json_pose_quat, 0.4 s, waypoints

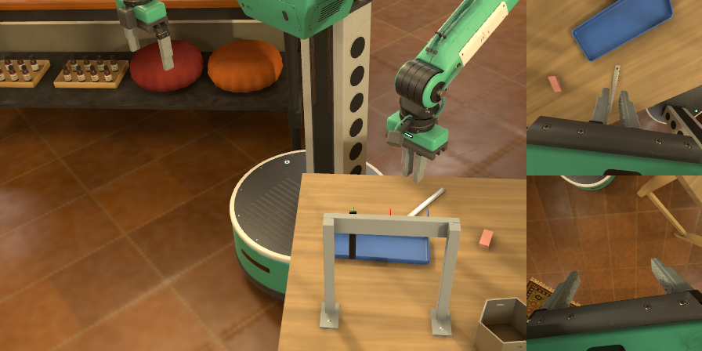R 567 115 338, 0 0 -100, 0 100 0, 110. L 320 610 138, 0 0 -100, -1 -100 0, 16. Camera 1165 1168 986, -49 -59 -64, -73 68 -8
{"right": {"position": [0.567, 0.115, 0.338], "rotation": [0.001, 0.000, -1.000, 0.001], "gripper": 0.110}, "left": {"position": [0.320, 0.610, 0.138], "rotation": [0.002, -1.000, 0.007, 0.001], "gripper": 0.016}}

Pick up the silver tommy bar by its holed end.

{"right": {"rotation": [0.000, 0.000, -1.000, 0.001]}, "left": {"position": [0.307, 0.620, 0.050], "rotation": [0.004, -1.000, 0.006, -0.001], "gripper": 0.013}}
